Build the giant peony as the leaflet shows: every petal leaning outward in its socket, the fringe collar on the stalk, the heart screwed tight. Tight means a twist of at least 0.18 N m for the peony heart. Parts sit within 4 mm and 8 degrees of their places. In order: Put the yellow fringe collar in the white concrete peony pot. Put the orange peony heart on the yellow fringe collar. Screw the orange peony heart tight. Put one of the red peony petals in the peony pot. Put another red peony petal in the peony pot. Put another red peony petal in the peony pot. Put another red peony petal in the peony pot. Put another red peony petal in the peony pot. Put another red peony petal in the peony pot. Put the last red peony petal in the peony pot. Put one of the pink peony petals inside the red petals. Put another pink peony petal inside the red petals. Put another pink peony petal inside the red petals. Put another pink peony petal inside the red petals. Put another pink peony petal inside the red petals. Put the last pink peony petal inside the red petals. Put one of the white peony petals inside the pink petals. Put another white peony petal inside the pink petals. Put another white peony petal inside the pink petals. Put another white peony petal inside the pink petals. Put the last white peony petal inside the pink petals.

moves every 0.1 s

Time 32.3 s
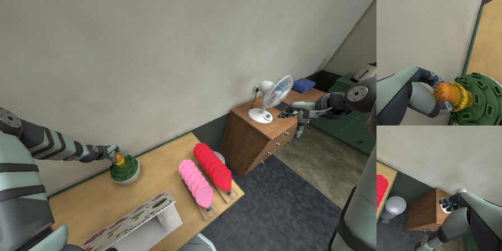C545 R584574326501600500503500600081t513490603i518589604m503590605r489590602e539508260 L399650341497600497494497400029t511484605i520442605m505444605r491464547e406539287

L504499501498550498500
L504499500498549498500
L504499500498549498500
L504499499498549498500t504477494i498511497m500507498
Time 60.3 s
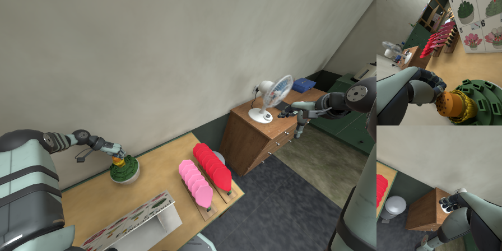C545 R584575326501600500504500600081t513490603i518589604m503590605r489590602e538508260 L403649340501600503401501488000t516450599i520446605m505453602r491464547e400562293

Li499507498
Lt499496496
L500500498500499500500t499497497i499506499
L499502499499496501500t498509502i499500501m500495502r500501502
L497503499498490502500t497530506i501489502m500484503r500502505
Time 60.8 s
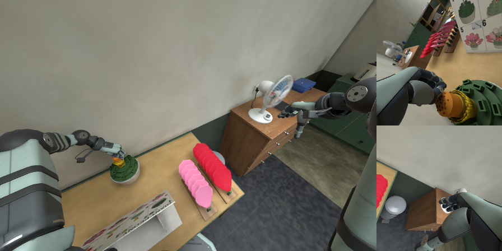C545 R584575326501600500504500600081t513490603i518589604m503590605r489590602e538508260 L403649340500600502401501486000t516450597i520445605m505453602r491464547e400561293

L497503499499481501500t497538506i501483501m500479503r500501505
L495504499499472501500t496546506i500485500m500481501r500501505
L491505498499460501500t496547503m500489500r500501504
L487507497499450500500t495546501r500501503
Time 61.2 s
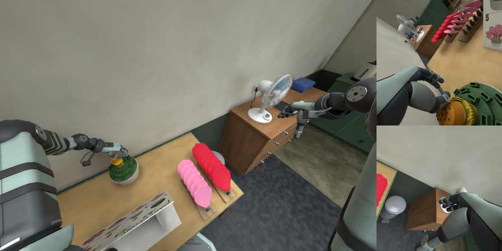C545 R584575327500600500504500600081t513490603i518589604m503590605r489590602e536508260 L403648341499600501415500447030t519472601i521429606m505431605r492466554e401551292

L486509497499446500500t493543498
L493503499501447499500t494516497i500500499r500500501
L499499499501448500500t499491501
L502497498500448501500t501482503i500501499
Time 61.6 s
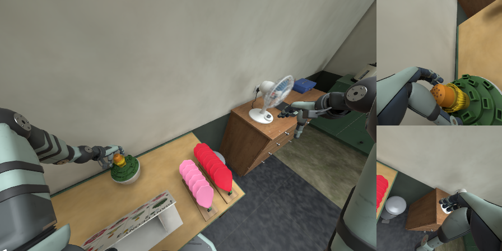C545 R584574326501600500503500600081t513490603i518589604m503590605r489590602e539508260 L402651340499600500481499402067t511508602i520429605m505429605r492466555e408541289

L502497498500450501500t501485503
L501498499501452501500t501491501
L499500500501453500500
L498501501501453500500
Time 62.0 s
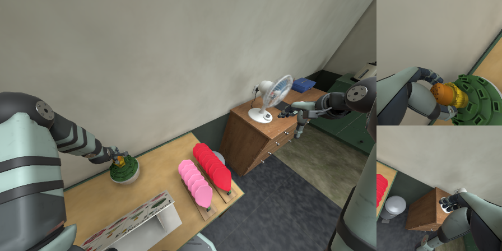C545 R584575327501600500504500600081t513490603i518589604m503590605r489590602e537508260 L400651340499600499553500415051t513492604i520429605m505429605r492466555e419538294

L498501500500450500500
L498500500500448501500
L498500499500448501500
L498500499501447501500
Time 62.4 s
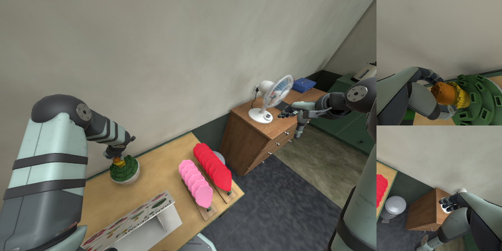C545 R584575326501600500504500600081t513490603i518589604m503590605r489590602e537508260 L399651340499600499597500477050t513492604i520429605m505429605r492466555e431544301

L498500499501447501500
L497501498500447500500
L498501498500454500500
L499501498500465501500
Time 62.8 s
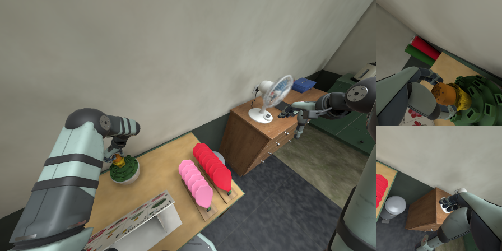C545 R584575326501600500504500600081t513490603i518589604m503590605r489590602e538508259 L398651340500600499585501552050t513492604i520429605m505429605r492466555e434558306

L500500498500479500500
L500499498500492500500
hold
hold
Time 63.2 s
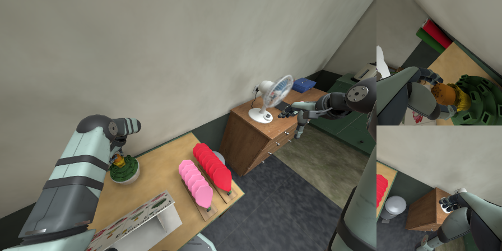C545 R584575326501600500504500600081t513490603i518589604m503590605r489590602e538508259 L398651340499600499574501568050t513492604i520429605m505429605r492466555e435563307

Lt500499500i500501500
L500499499500502500500t500495500i500505500m500504500
L500499499500503500500i500506500m500505500
L501499499500505500500t500495500
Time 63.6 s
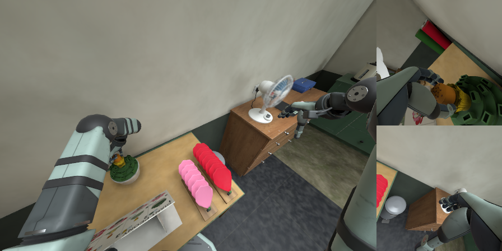C545 R584575326501600500504500600081t513490603i518589604m503590605r489590602e538508259 L398651340499600499575501566043t513488604i520433605m505432605r492466555e435562307

L501499498500507500500t500496500i500505500m500505500
L500499498500514499500t500496500i500505500m500505500
L500499499500523499500t500496500m500505500
L500499499500533500500t500501500i500504500m500505500
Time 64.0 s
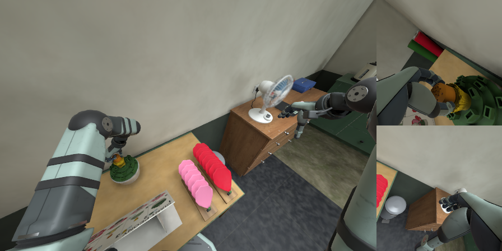C545 R584575326501600500504500600081t513490603i518589604m503590605r489590602e538508259 L398651340500600499588501547034t513485604i520439605m505438605r492466555e434557306

L501499499500543500500i500504500m500505500
L501498498500548499500i500504500m500502500
L501498499500549499500i500499500m501500500
L501499500501549499500t500491499i499503499m500503499r500500499
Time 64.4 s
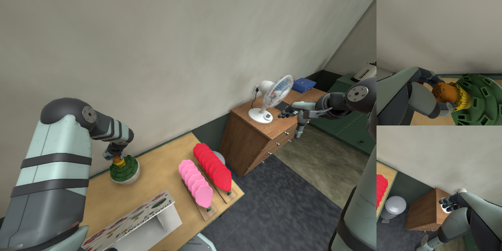C545 R584575326501600500504500600081t513490603i518589604m503590605r489590602e538508260 L398651340499600499598500479034t513486604i520440605m505440605r492466555e431545302

L502499500501549500500t501483497i499508498m500507497r500500497
L501498500500549500500t501479495i499511497m499510496
L500498500500549500500i499512497m500510496
L500498500500549500500t501481495i498513497m500511497r500500498
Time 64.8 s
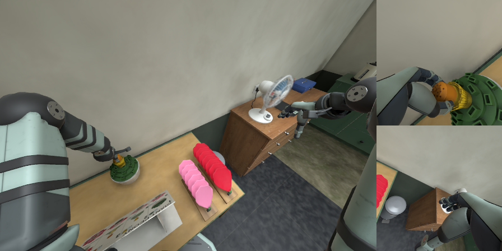C545 R584575326501600500503500600081t513490603i518589604m503590605r489590602e538508260 L398652340499600499557499418029t513482604i520441605m505441604r492466553e419539294

L500498499500548500500r500500498
L501498499500549500500r500500498
L501498499500550500500t501480495r500500498
L501498499499550500500
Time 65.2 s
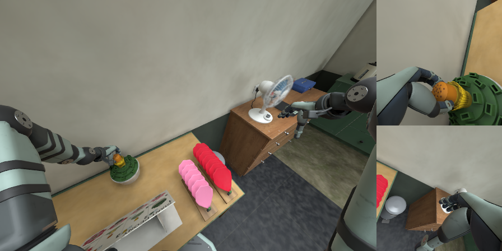C545 R584575326501600500504500600081t513490603i518589604m503590605r489590602e538508260 L399651340499600500496499400029t513483604i520441605m505441605r492466551e406542289

L501499499499550500500r500499498
L501499499500550499500
L501498499500549499500
L501499499499547500500r500499498
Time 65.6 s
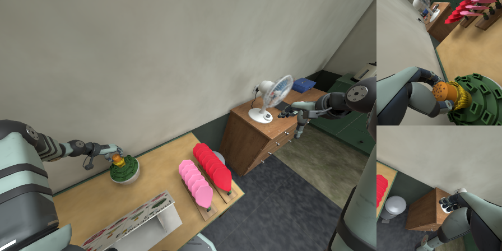C545 R584575326501600500504500600081t513490603i518589604m503590605r489590602e538508260 L398651340500600501428500430029t513482604i520441605m505442605r492465549e400553290

L501499499499541500500
L501498498500530500500
L501499498500520501500
L501499498499513501500
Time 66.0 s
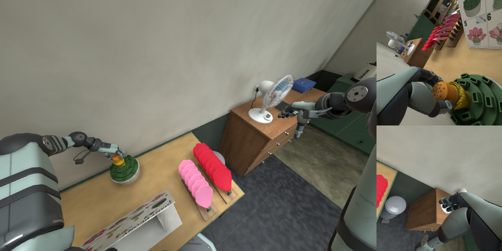C545 R584575326501600500504500600081t513490603i518589604m503590605r489590602e538508259 L399651340500600501402500480029t513482604i520441605m505441605r491465547e398565291

L501498498499508500500
hold
hold
hold
